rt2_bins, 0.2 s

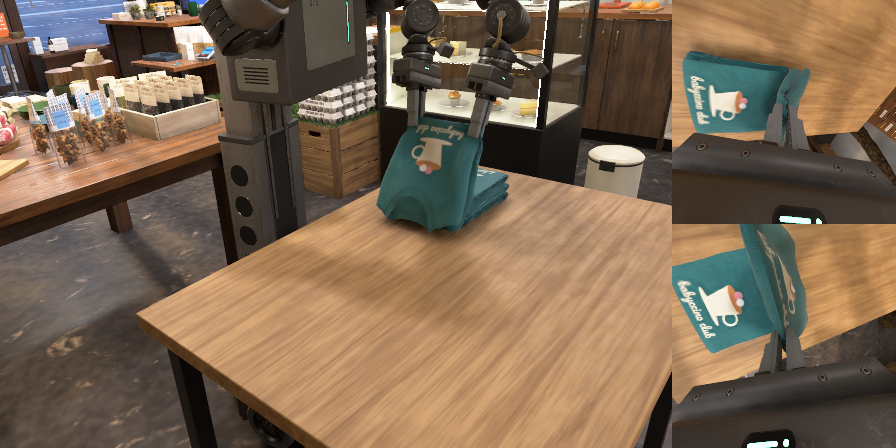R 385 -84 189, 13 -38 -92, -24 -91 34, 8. L 525 -110 188, -13 -33 -94, -15 -93 34, 7. Camera 851 -1126 509, -49 75 -44, 85 52 -6

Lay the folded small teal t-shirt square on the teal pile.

0 129 135 122 130 128 129 237 130 136 123 129 127 128 237
